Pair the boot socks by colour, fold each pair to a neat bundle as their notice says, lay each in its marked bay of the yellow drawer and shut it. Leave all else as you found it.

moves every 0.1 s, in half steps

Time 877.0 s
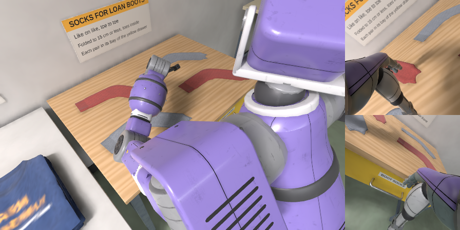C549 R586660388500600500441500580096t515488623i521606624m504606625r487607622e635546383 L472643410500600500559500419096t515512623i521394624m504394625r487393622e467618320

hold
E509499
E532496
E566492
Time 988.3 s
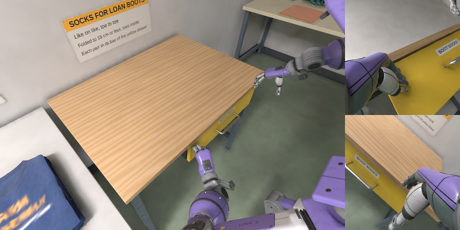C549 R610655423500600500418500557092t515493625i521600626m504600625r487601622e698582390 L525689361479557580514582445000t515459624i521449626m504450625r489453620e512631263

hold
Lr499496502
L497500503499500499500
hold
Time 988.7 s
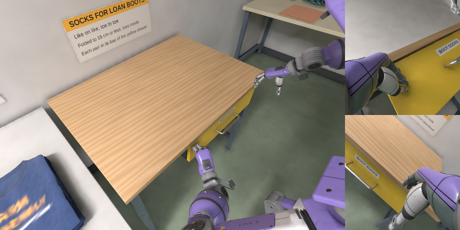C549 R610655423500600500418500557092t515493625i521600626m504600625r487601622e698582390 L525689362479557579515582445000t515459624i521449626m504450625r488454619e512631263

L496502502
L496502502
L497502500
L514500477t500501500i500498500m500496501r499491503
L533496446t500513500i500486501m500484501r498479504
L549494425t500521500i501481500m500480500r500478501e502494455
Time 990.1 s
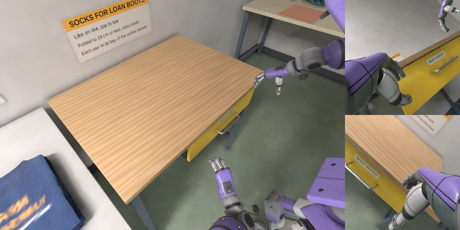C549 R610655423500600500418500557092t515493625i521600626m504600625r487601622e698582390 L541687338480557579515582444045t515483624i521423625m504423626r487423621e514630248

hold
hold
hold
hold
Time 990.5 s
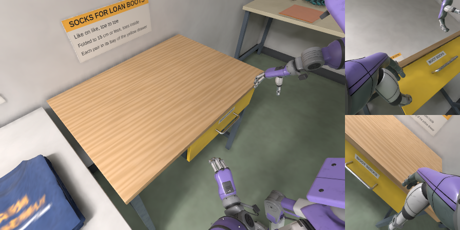C549 R610655423500600500418500557092t515493625i521600626m504600625r487601622e698582390 L541687338480557579515582444045t515483624i521423625m504423626r487423621e514630248

hold
hold
hold
hold
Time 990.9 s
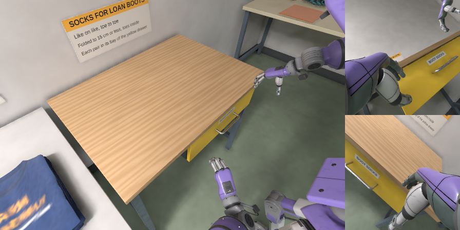C549 R610655423500600500418500557092t515493625i521600626m504600625r487601622e698582390 L541687338480557579515582445045t515483624i521423625m504423626r487423621e514630248

done
